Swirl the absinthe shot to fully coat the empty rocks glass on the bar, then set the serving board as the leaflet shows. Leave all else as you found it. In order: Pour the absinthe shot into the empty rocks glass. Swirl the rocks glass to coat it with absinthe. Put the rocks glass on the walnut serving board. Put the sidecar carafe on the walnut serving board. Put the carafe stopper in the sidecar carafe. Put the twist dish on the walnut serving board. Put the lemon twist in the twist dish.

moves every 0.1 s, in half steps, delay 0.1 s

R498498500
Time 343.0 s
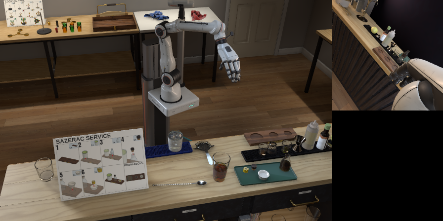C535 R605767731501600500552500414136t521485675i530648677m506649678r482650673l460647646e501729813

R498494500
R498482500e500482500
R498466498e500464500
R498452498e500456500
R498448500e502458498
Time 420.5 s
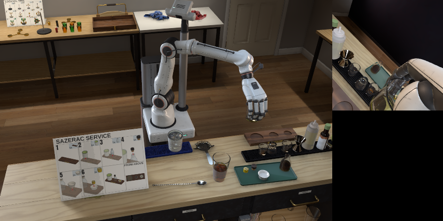C535 R624771627500600500538500408064t520522677i530606678m505608678r482597672l461600655e510708697

R537578539500528500500
R530564531500522500500
R520546525500516500500
R509522513500508500500t504545489i498474494r501497500
hold
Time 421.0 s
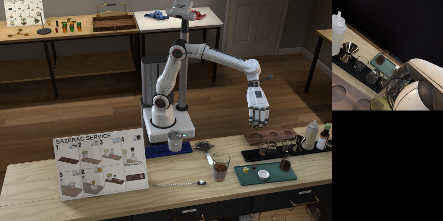C535 R633789636500600500518500402064t520522677i530606678m505608678r482597672l461600655e522711696

hold
Rr500501500
hold
hold
Rr501497499
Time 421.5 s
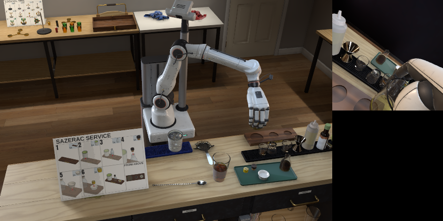C535 R633789636500600500518500402064t521522677i530606678m505608678r483598673l461600655e523711696

R496496502500502500500
hold
R503508501
R507528501
R513546502
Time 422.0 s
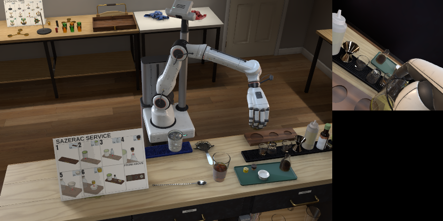C535 R633791636500600500517500401064t521522677i530606678m505608678r483597673l461600655e524711696

R518554504
R515552503
R508540502
R501528502
R498520501
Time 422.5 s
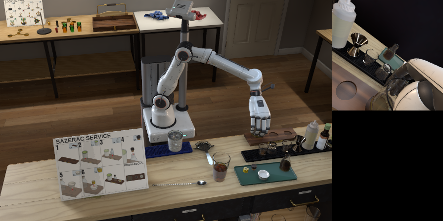C535 R637805636499600500517500401064t521522677i530606678m505608678r483597673l461600655e530713694

R498516501
R498514501
R498514501
R498514501
R496508500t502545489r500497499
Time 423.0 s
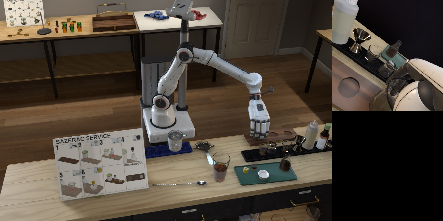C535 R638810636500600500517500401064t521522677i530606678m505608678r483597673l461600655e532714694

R496500500
hold
R498496501
hold
hold
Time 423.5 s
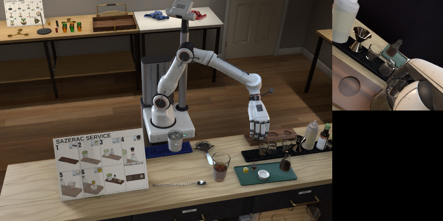C535 R637811636500600500517500401064t521522677i529606678m505608678r483597673l461600655e532714694

R498500501
hold
hold
hold
hold
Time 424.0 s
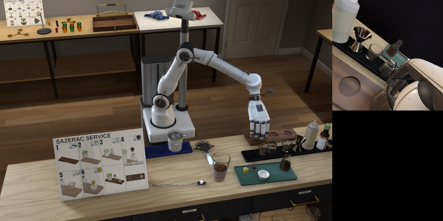C535 R637812636500600500517500401064t520522676i529606678m505608678r483597673l461600655e532714694

hold
hold
hold
hold
hold
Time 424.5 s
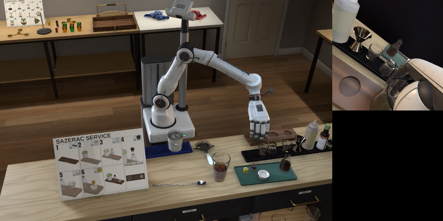C535 R637812636500600500517500401064t520522676i529606678m505608678r483597673l461600655e532714694

hold
hold
hold
hold
hold
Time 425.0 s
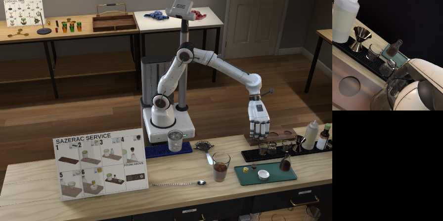C535 R637812636500600500517500401064t520522676i529606678m505608678r483597673l461600655e532714694

hold
R498502501t501528495i500484497m501490498r500498500
Rt500505500i500497500m500498500r500499500
Rt500499500i500501500m500501500r500501500l500501500
Rt500499500i500502500m500501500r500502500l500502500
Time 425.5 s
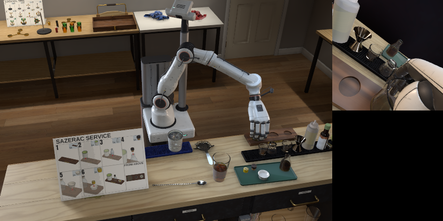C535 R637812636500600500517500401066t520520677i530606678m505608679r483598673l461600655e532714694

Rt500499500i500502500m500502500r500503500l500503500
Rt500498500i500502500m500502500r500503500l500503500
Rt501494500i500507500m500507500r500510500l500511500
Rt501491500i500512500m500512500r500520500l500521500
Rt501489500i500515500m501514500r500522500l501520500
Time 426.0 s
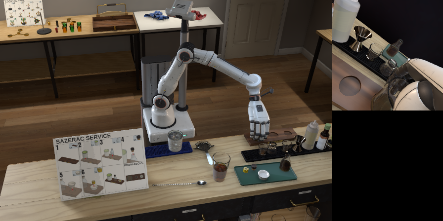C535 R637812636500600500517500401076t521516677i530612678m505614679r482606673l460609655e532714694

Rt500493500m501509499r500516500
Rt500497500
Rl500501500
Rl500502500
hold
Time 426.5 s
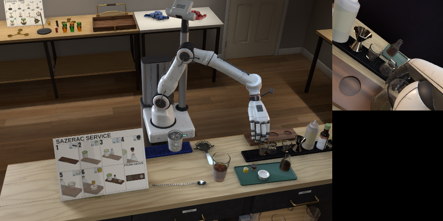C535 R637812636500600500517500401097t521507677i530625678m506625678r482625673l461626655e532714694

Rl500502500
hold
hold
Rl500501500
R496490500t500495500i500505500m500505500r500506500l500504499
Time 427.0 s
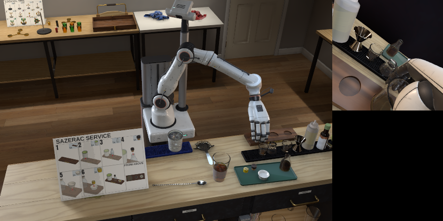C535 R637812636500600500517500401097t521507677i530625678m506625678r482625673l461629654e532714694

R496470500t500489500i500511500m500511500r500512500l500509497
R498446501t500484500i500516500m500516500r500516500l500512495
R498424501t501483499i500513500m500517500r500517499l499514493
R500408496t501487498i500508499m500513500r500513499
R504400482i500507499l499506497
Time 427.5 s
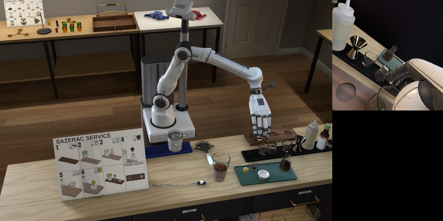C535 R637799636500600500517500401134t521488676i530643678m506644678r482645673l460643648e529713695

R511406465m500503500r500503500
R519426442t500499500
R523446433
R520460439
R511472460
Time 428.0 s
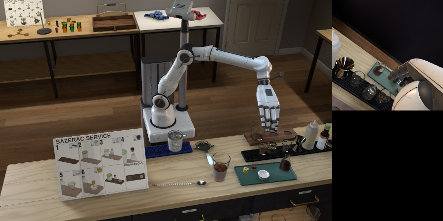C535 R642778623500600500517500401136t521484675i530648677m506649678r482650672l460647646e533715691

R502488483
hold
hold
hold
hold
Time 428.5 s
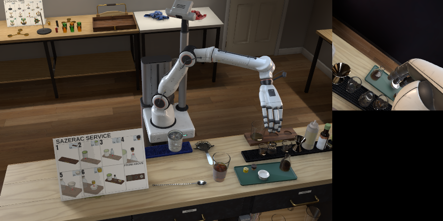C535 R643776620500600500517500401136t522484675i530648677m506649678r482650673l460647646e536717688

Ri501500500r500495501
Ri502500500m501500500r499468498l502483507
Ri503500500m502500500r502419472l507440504
Rm503500500r503416436l510412472
Rr503446427l507430437
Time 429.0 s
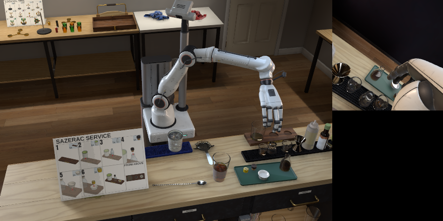C535 R643776620500600500517500401136t522484675i533648677m507649678r484589660l464606655e536717689

Rl503469439
Rr501499486l500499467
Rr501500497l501501493
R498496496500498500500t500504501i501492501m500496500r500500496l501501495
R505494479500492500500t500509501i501486501m500491500l501500496
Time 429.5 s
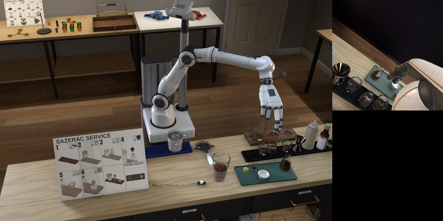C535 R643776620500600500517500402136t522484675i533648677m509649678r486557598l469555589e536717689

R511496458502484499500t500511501i500485501m500488500
R517502434502476499500t500513500i500488500m500488500
R524510417500468500500t499512500i500488500m500488500
R530522407499464498500t499513500i500488500m500488500
R531536402498464496500t500514500i500495500m500488500
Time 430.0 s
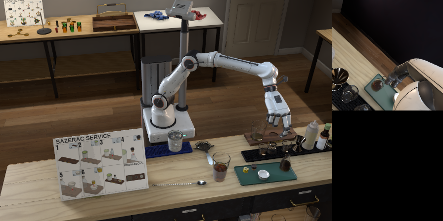C535 R649777604498600501538501407105t521502676i534626678m509631678r486557594l470556585e540720682

R530546403500464496500t500511500i500495500m500489500
R526550409500464496500t500504500i500497500m500495500
R522554418498464496500i500499500m500499500
R516550432498468496500t500508500i500495500m500496500r500501498l500500498
R509542450499474494500t501500500i500499500m500499500r500501500l501500500
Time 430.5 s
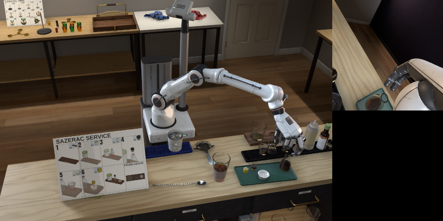C535 R657791580498600501567502426086t521513677i534619678m509620678r486557594l470556585e549733665

R504530466499482494500t501508500i500495500m500496500r500501499l501500499
R499512485498492496500t500497500i500501500m500501500r500500501l500500501
R498500496r500500501
R498498501499500498500m500501500
Rl501500500
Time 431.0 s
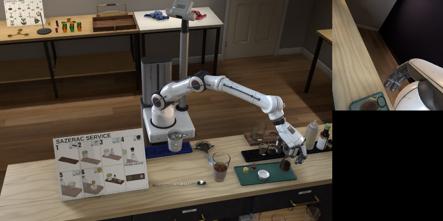C535 R658796573500600500575500434081t521516677i534617678m509618678r486557594l469556585e551740658

R496498502
R497502504t500504500i500496500m500496500
R499516507t500505500i500495500m500495500
R502534508t500505500i500495500m500495500
R501546506t500504500i500495500m500495500
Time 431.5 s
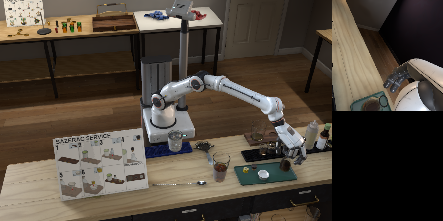C535 R659799574500600500575500434074t521518677i534614678m509614678r486557594l470556585e551739658

R498548505t500504500i500495500m500495500
R498538505t500504500i500495500m500495500
R497528504t500504500i500495500m500495500
R496520502t500504500i500495500m500495500
R496512502t500504500i500495500m500495500
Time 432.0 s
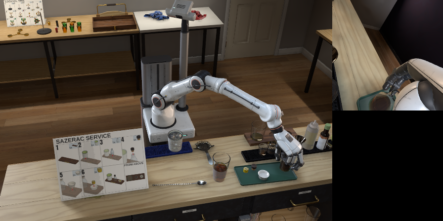C535 R659810575500600500575500434061t522524677i534606678m509607678r486557594l470556585e551739659

R498504501t500504500i500495500m500495500
Rt500504500i500495500m500495500
R496498502t500504500i500495500m500495500
Rt500504500i500495500m500495500
Rt500505500i500495500m500495500
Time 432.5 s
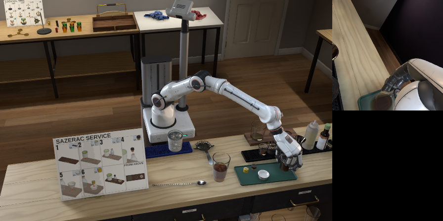C535 R659812575500600500575500434048t522529677i534599678m509599678r486557594l470556585e551739659

Rt499499500i500499500m500495500
Rt500504499i500498499m500499499
Rt500511498i499495498m500496498r500500497l500500497
Rt501520496i499491498m500494497r500500496l501500496
Rt501520496i499490498m500492497r500500496
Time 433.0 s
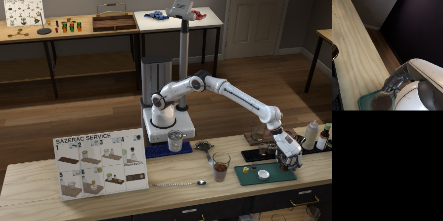C535 R659812575500600500575500434045t521530676i534597678m509596678r486557592l470556583e551739659

Rr500500496l501501496
Rr500500496
Rm500492498r500501496l501501497
Ri498490498r500501496l500501497
R496494502
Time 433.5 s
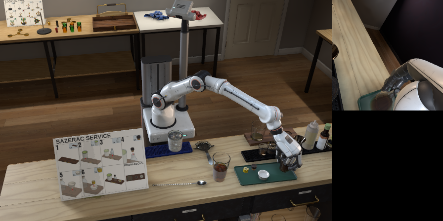C535 R659812575500600500575500434044t521532676i534597678m509596678r486557586l470557578e551739659

Rt502519496r500501496l500501497
hold
Rr499501497l500501497
R499496503
Rr499502498l500501498
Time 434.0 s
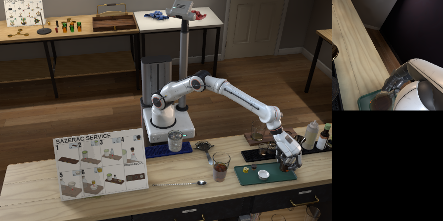C535 R659812575500600500575500434044t521532676i534597678m509596678r486558581l469559574e551739659

hold
hold
hold
R496478502
R497458506
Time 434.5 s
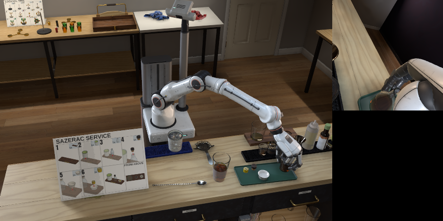C535 R659811575500600500575500434044t521532676i534597678m509596678r485560580l469560572e551739659

R497438520500498500500
R497430540500496500500
R497428563500496500500
R498434581500494500500
R498448594
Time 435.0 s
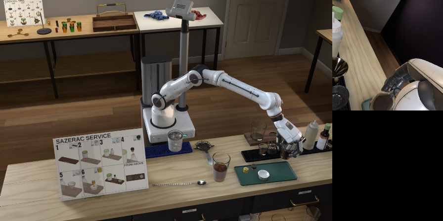C535 R659795585500600500577500436044t521532676i534597678m509596678r485560580l469560572e548733664

R498462598501496502500
R499476605
R498486606501498502500
R498498606501496502500
R495508605501494502500
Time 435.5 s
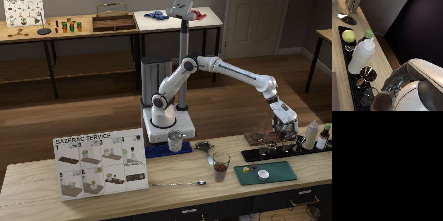C535 R659788612500600499579499438044t521532676i534597678m509596678r485560580l469560572e540721678

R494516599503494501500t503519497m499491497r500501499
R492520591503494501500
R493520572
R494516553502496499500
R496508527
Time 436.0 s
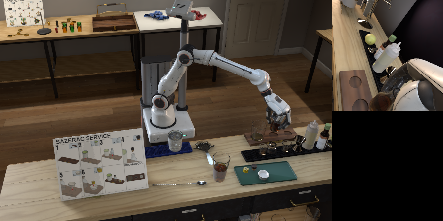C535 R658793636500600499581500442043t523532677i534597678m508595678r486561579l469560572e533715689

hold
R498498501
hold
hold
Rt500519495m500492497
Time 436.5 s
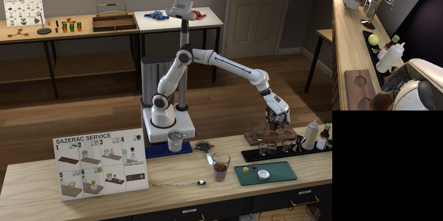C535 R658794638500600500582500443043t523532677i534597678m508595678r486561579l469560572e532715690

R497498499
hold
hold
R496498500
hold
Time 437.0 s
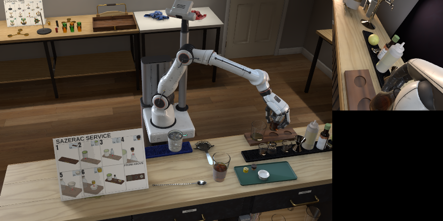C535 R658794637500600500582500443043t522532676i534597678m508596678r486561579l469560572e532715690

hold
R504508507
R508522511
R513532516
R513530516
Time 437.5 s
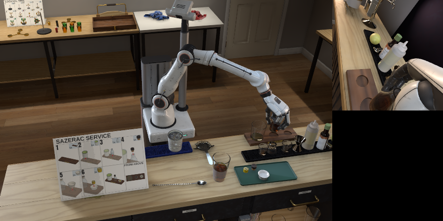C535 R660798639500600500582500443043t522532676i534597678m508596678r486561579l469560572e533715689

R508526511
R501524506
R499520503
R499518503
R498514501
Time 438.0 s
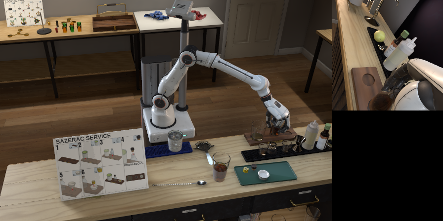C535 R662806641500600500582500442043t522532676i534597678m508596678r486561579l469560572e536717689

R496514502
R496512502
R498512501
hold
R496502502
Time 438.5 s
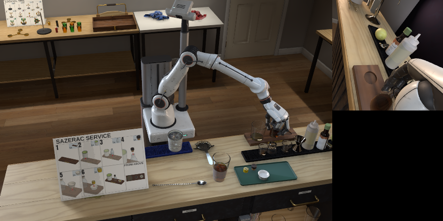C535 R662810641500600500582500442043t521532676i533597678m508596678r486561579l469560572e537717689

hold
hold
Rt501514498i499492498m500494498
Rt500505499i500497499m500498499
Rt500499500i500501500m500501500
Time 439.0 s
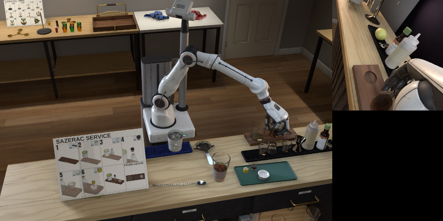C535 R662810641501600500582500442044t521531676i533597678m508596678r486561579l469560572e537717689

Rt500499500i500502500m500501500
Rt500498500i500502500m500502500
Rt501498500i500502500m500502500
Rt501495500i500507500m500507500r500499502l500499502
Rt501494500i500508500m500511500r500496504
